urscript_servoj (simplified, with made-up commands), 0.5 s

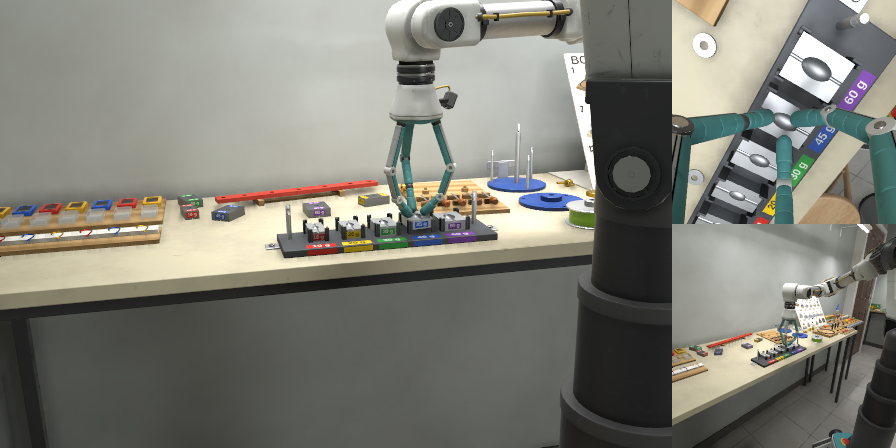R joints 43 61 -64 127 62 -88 -79, 433 -266 45, 0 0 -100, -76 65 0, 18, tips 0 -17 199, 12 7 198, -14 8 199. Torso joints 419. Base. Camera -183 696 342, 61 -75 -27, -78 -63 -3
servoj([0.7453, 1.0707, -1.1252, 2.2100, 1.0844, -1.5425, -1.3764])
rq_move(228)
set_thumb([0.000, -0.017, 0.199])
set_index([0.012, 0.007, 0.198])
set_middle([-0.014, 0.008, 0.199])
set_torso([0.419])
set_base([0.000, 0.000, 0.0000])

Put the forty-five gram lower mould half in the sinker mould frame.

servoj([0.7310, 1.0646, -1.1358, 2.1916, 1.0690, -1.5251, -1.3845])
rq_move(206)
set_thumb([0.000, -0.020, 0.201])
set_index([0.021, 0.012, 0.202])
set_middle([-0.019, 0.011, 0.201])
set_base([0.000, 0.000, 0.0001])
